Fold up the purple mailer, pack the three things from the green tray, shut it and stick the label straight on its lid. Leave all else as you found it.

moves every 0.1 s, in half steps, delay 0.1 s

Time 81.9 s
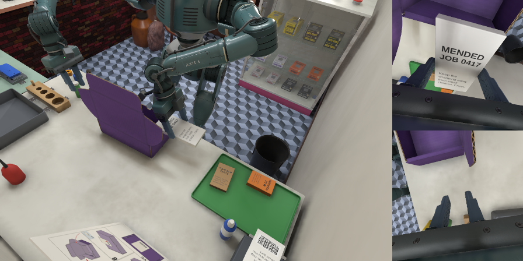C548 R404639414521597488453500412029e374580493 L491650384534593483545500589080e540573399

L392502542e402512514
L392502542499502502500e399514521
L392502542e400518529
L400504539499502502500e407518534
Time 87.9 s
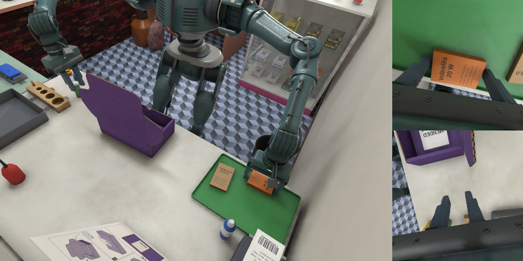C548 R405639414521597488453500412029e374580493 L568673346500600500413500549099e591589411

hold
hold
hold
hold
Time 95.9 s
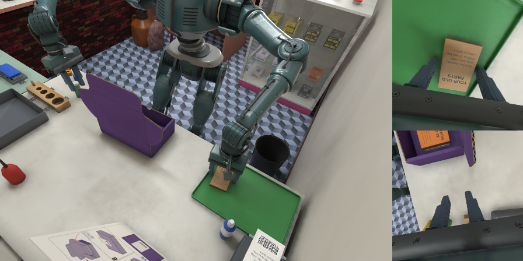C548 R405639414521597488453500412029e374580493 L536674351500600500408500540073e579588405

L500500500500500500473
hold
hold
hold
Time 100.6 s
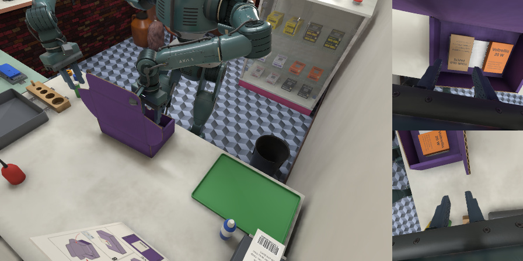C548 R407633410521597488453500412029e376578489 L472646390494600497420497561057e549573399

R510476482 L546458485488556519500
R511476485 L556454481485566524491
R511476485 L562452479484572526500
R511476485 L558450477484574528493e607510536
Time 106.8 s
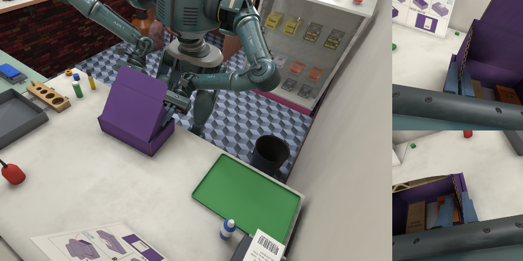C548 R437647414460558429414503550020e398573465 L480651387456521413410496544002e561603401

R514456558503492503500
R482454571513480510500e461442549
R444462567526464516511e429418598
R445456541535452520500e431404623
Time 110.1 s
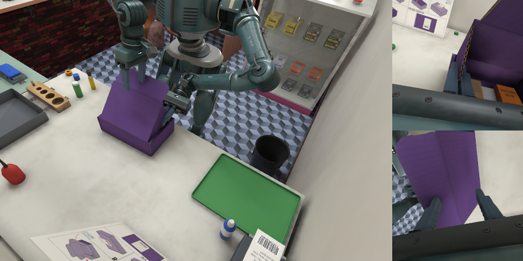C548 R458626404495599490453489413065e414551464 L480651387456520413411497545002e561604401

R498558495517500492500e501546477
R492550488514500493491e501546478
R491542485511498494500e504540482 L499500497
R488544482505500498480
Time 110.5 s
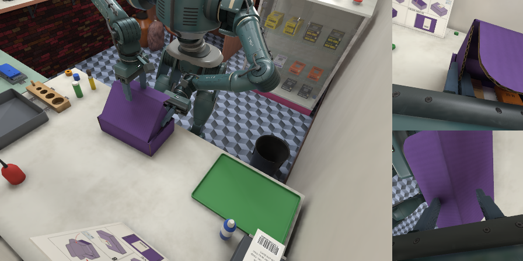C548 R458634405503600504453505412061e414559460 L480652387456519412410498544003e560604401

R489542480491502505500
R486538477480502511482
R492528483477500512500
R493522491480500511500
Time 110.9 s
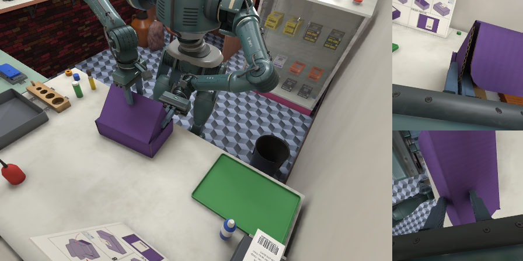C548 R456637402500600500453500412036e415559459 L480652386458522412410499543003e560604401

hold
hold
R498510499498502499500
hold
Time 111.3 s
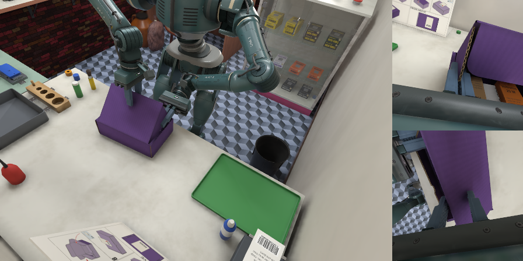C548 R456639401496600493453492412036e415558460 L480652386458522412410499543003e560604401

hold
L496496505501504503511
hold
L499498502
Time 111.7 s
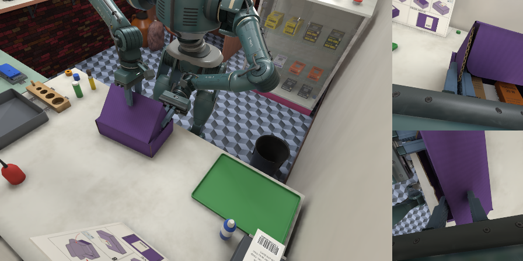C548 R456639401496600492453491412036e415558460 L480652387457522413410498544012e561604401

hold
L501498503
L511496524
R498508499502500501497 L525494548e521526511
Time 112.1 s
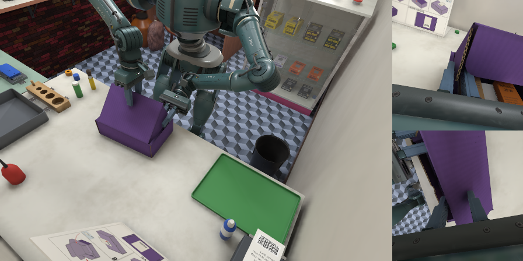C548 R456639401496600492453491412037e414558460 L480652388456522413410498545013e561604401

L530494561e528536516
L535498555e534540521
L543496525e554518521
L553494493e580498526
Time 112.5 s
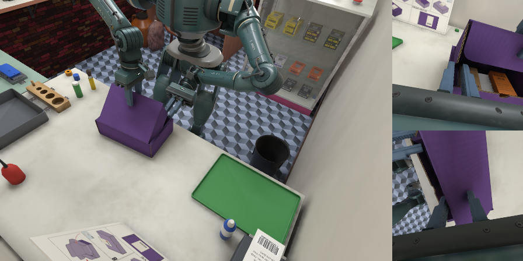C548 R456639401496600492453491412035e415558460 L487650399456523413411497545014e570610405

L559492475
R498508499500502500500 L558494466501502498500
R499512502494502504500 L549490432503514488500
R500518504486500507500 L538488399506526476500
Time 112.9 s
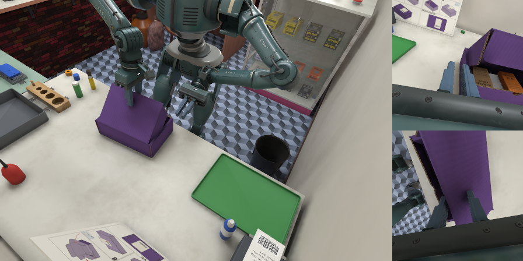C548 R456639401495600492453490412035e415557460 L499649393455524414411498546014e589602412

R502520505483500508500 L527484398510536467500
R502520505486500507500 L517482420513546460500
R502516505489500506500e514484502 L506480450512546462500
R500514504489500506500 L499482471512540468500
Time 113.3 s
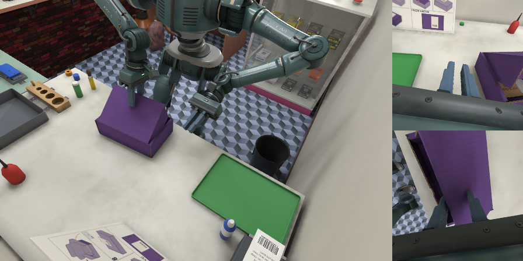C548 R457643403490598481454478414035e417554461 L504645374441543431429515569014e604588423

R501514503489500506500e508492501 L495488482510536472500e495452496
R501512503491500505500e513492499 L493488486508532473500
R501510503494500504500 L497490488507528475500e477438483
R499510502494502504500 L500492491506524476500e476448485
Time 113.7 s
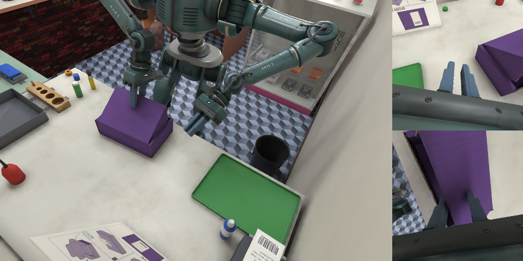C548 R457645404486595474455470416035e420551461 L503642370437560450453522586014e602576421

R499510502494502504500 L500494491505524478500e476464485
R499510502494500504500 L497494492505524478500e476472485
R501510503492500503500 L500494491506526476496e474476484
R501512503491500505500 L499494493508532471500e475486483
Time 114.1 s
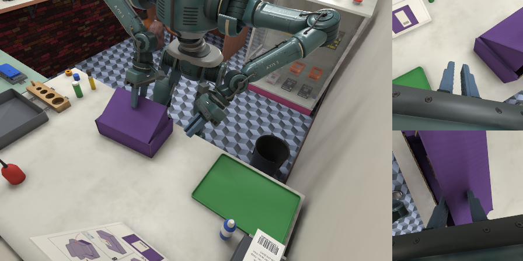C548 R458646404483594469456465418035e422550461 L503641368440572464473525593012e597569418

R500514504491500507500e511502496 L498494495511538465500e471502476
R500516504489500506500e509506495 L499496497512544462500e462510468
R500518504486500507500e512508492 L501494498513550455500e446510459
R500520504485500509500e516510489 L500492500515556450500
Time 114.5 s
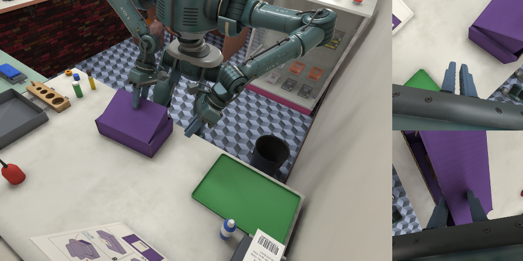C548 R458648405479590461458456421035e425550460 L504640367454588486507519598009e589570412

R500520504485502509500e514514489 L501492498516560448503
R500516504489500506500e508514491 L501492498512550457503
R501508503495500502500 L500496500506526476503e455496483
L502498501501506492503
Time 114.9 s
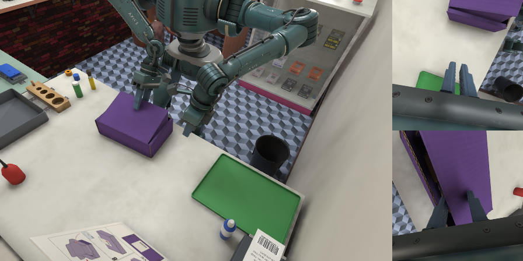C548 R458652406475584452461446426036e427552458 L503638367483598508547501588009e573567405

L503502499500500500503
R500502500 L501500498500498500503
R500502500500500500500 L500500500500498500494
hold
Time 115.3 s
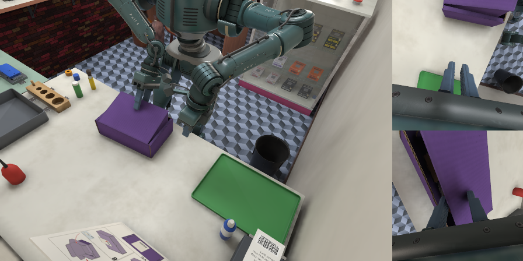C548 R458652406474584452460446426036e427552458 L504638367485598508547500588008e573567405

hold
R504502506514500493520e474512500
R508504512525500487532e452526501
R507504514529500484500
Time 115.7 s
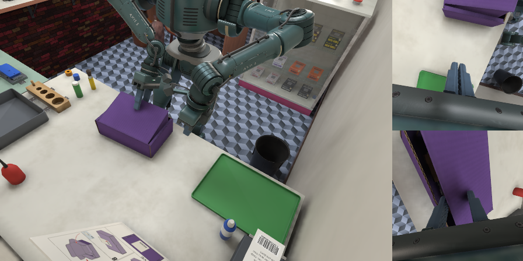C548 R459652407477587457459452423045e422555458 L504637367485598508547500588002e573567405

R507504514529500484525
R508506512531500483500
R508512512531500483508
R506524511526500485500
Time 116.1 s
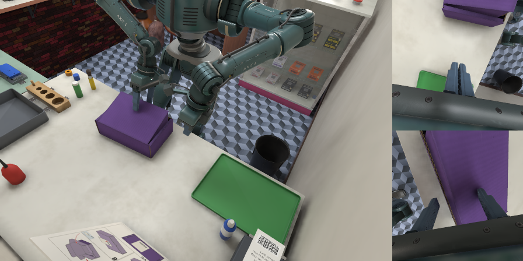C548 R461653410488597478454474415076e415560459 L504638367485598508547500588002e573567405

R505532509523500488500
R504532506514500493500
R503528503506500496500
R501518503
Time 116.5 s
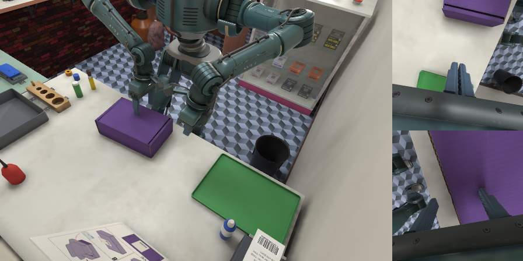C548 R461658411495599490453489412076e414567457 L504638367485598508547500588002e573567405

hold
R501512503
hold
R499508502503500499494 L508502492496500500508
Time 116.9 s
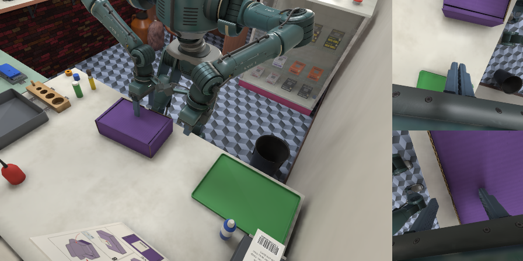C548 R461659411494599489453488413076e414567457 L504638367485598508547500588002e573567405

R490492498503500497500 L541506455476494505500
R479474493504498495484e479488513 L580508417454486511511
R470458485503498493500 L600506400442482514500e598534545
R462456481501498492484 L603502399437482514506e594548550
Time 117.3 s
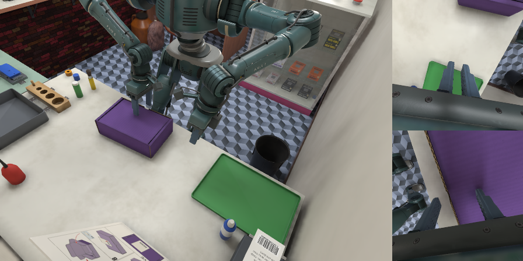C548 R458655410497600491454490412060e410565459 L515639356480597485541522589017e587571410

R453462477500498491500 L604502397437480514500
R448464475500498489480 L603500399438480512507
R445464476502498490500 L606500398438480512500
R449468476502498490481 L601500402440482513506
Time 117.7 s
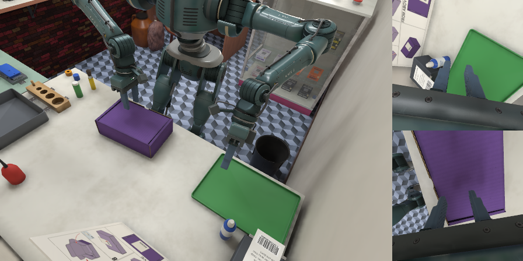C548 R448647405504600491454494411032e401565465 L536639334476578442525563574030e601580420

R457474479501498492500 L585506419450486511500
R464478482499500493500 L564510438461490509500
R469480486500500496500e487498510 L552514446466490507500e503542499
R467480486501498494489e490498509 L541526450469490506500
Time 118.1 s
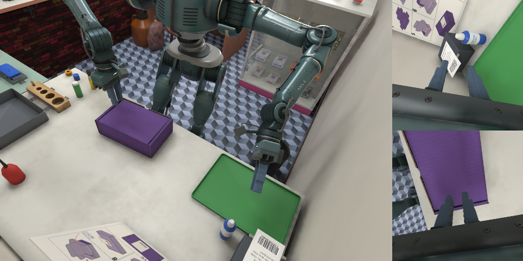C548 R439641401510599492455497411017e397566468 L553641317478551417513586550036e603587422

R464478482501498494500 L525552458474492504500
R460476481501498494500 L506566466481494505500
R472484488500500496500 L501552478488496503500
R489494495
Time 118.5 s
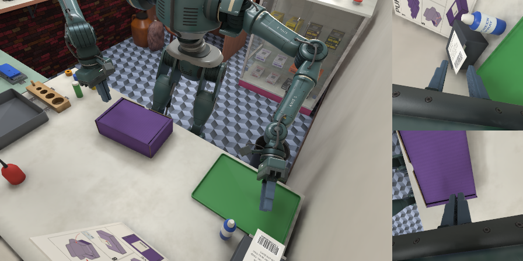C548 R432636398515599492456500410003e394567469 L557651309481536409507593535036e599599420

hold
hold
hold
L498502499
hold
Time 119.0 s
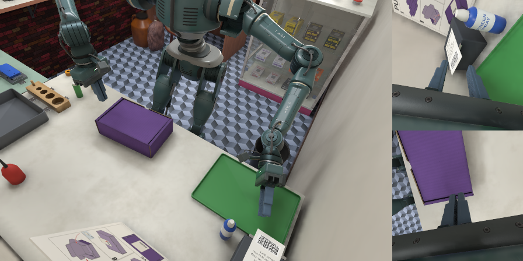C548 R431636398515599492456500410003e394567469 L557652309481534408507594533036e599600419

R502500501
hold
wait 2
L502508481
L503514462
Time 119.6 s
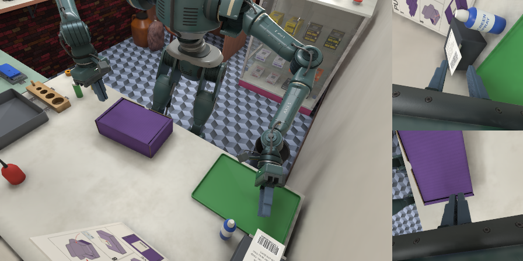C548 R431636398515599492456500410003e394567469 L557652308481534408507594534036e598601419

L499516458
L495514465
L494512469
L495510472500498500500
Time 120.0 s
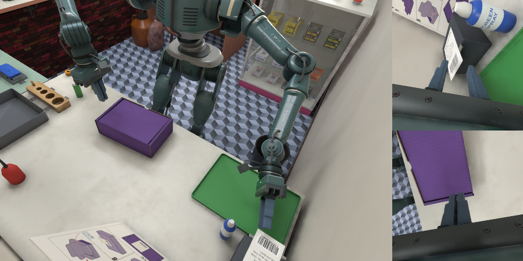C548 R431636398515599492456500410003e394567469 L557655300481534408507594534036e590605414

L497506481
hold
hold
L500500500500500500464
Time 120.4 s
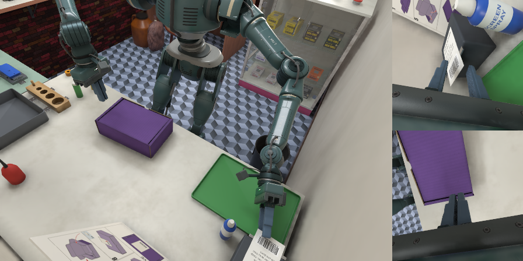C548 R431636398515599492456500410003e394567469 L556657297482534408507594534036e588607413

hold
hold
hold
hold
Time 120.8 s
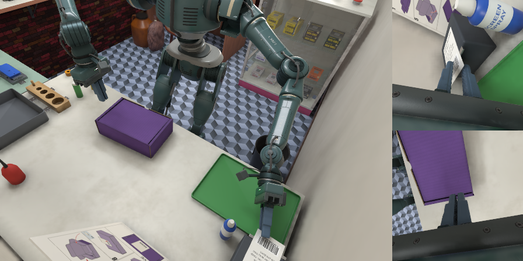C548 R431636398515599492456500410003e394567469 L556657297482534408507594534009e588607413

hold
hold
hold
L500500504
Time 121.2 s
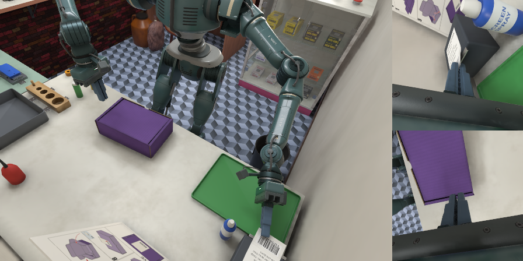C548 R431636398515599492456500410003e394567469 L556655297482533407506595532001e588607413

L501486507
L502468512497502501500
L503446512488500503500
L500426520484500502500
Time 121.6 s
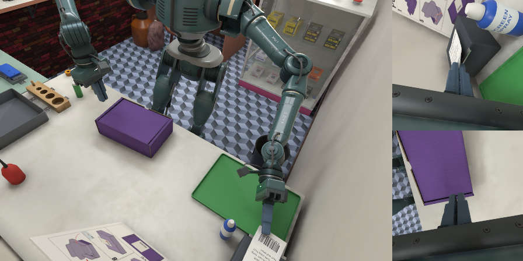C548 R431636398515599492456500410003e394567469 L556650298481531407506595530000e592603415

L494412530484500502500
L470428548488500502500
L443456565493498501500
L423478576e515484511
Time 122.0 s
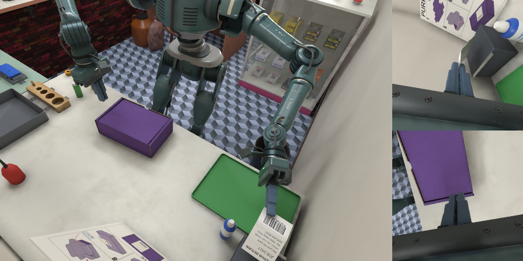C548 R431636398515599492456500410003e394567469 L552635306481522404505598521000e600597420

L417486580498498499500e508488506
L417490580e497496497
L417492580499498497500
L416492579
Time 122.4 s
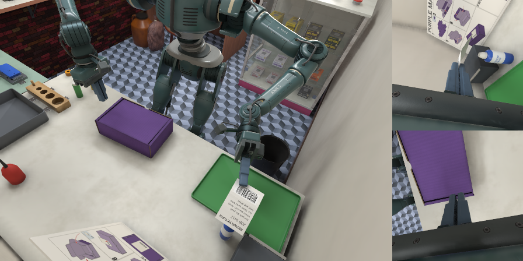C548 R431636398515599492456500410003e394567469 L536631324483521404505598520000e601596421

L415492581498498499500
L415492581498496499500
L416494579
L416496579501498498500e448522464
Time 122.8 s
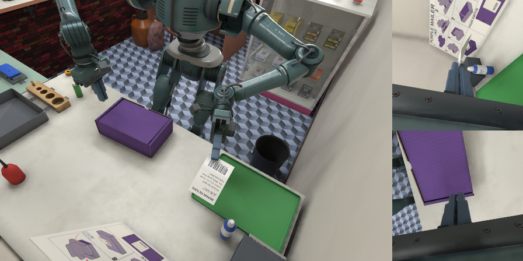C548 R431636398515599492456500410003e394567469 L518630341486520403506598519000e594600416

L417498580499498497500e438524462
L417500580e426532464
L417506581498498499500e417538466
L420510579501496498500e407540468
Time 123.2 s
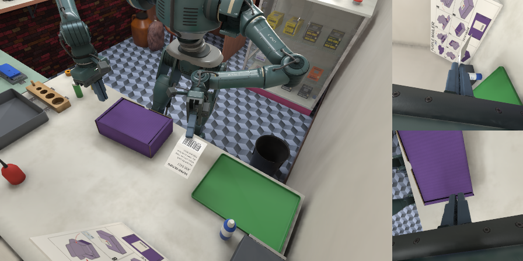C548 R431636398515599492456500410003e394567469 L500629358487520403507598519000e580606408

L421512577e404542476
L425514572499498497500e402540484
L428512569498498499500e401536492
L429512567498498499500
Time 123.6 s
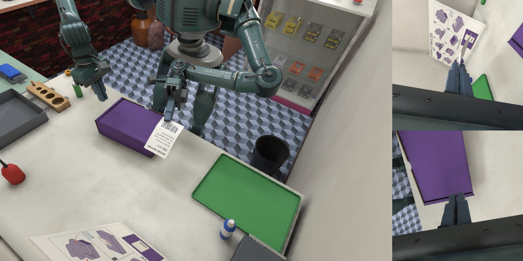C548 R431636398515599492456500410003e394567469 L484632375489520403508598519000e559615404

L431514568
L432514566499498497500e411562529
L433512564e422598560
L434512565500498500500e428606580
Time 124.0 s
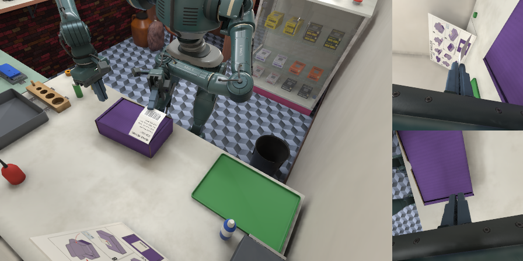C548 R431636398515599492456500410003e394567469 L469634389491519402509598519000e540629411

R499500497 L434512567498498499500e427586584
L431512568498498499500e424566585
L434512565498498499500e430554585
L457508543e457532560
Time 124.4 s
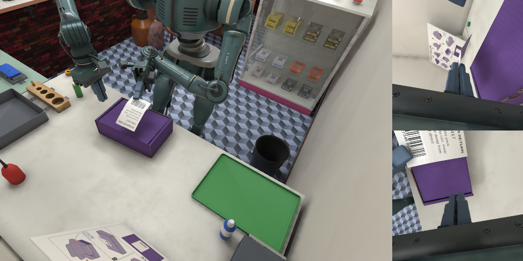C548 R431636397515599492455500410003e395567469 L455637404493519402509598519000e524644429

L485504515
R500500500
hold
hold
